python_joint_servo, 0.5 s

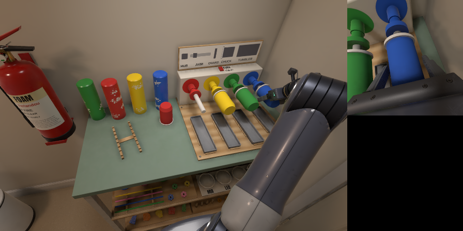R joints 52 50 56 39 54 -71, 558 -452 129, 65 0 -76, 1 -100 1, 82. Torso joints 407. Base. Head -12 44. Camera 21 135 637, 70 -15 -70, -21 -98 0
arm.servo_j([0.906, 0.867, 0.981, 0.682, 0.936, -1.231])
arm.gripper.move(0.082)
torso.move(0.407)
base.move(0.000, 0.000, 0.000)
head.move(-0.210, 0.768)

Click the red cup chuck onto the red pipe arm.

arm.servo_j([0.911, 0.846, 0.991, 0.671, 0.944, -1.233])
arm.gripper.move(0.086)
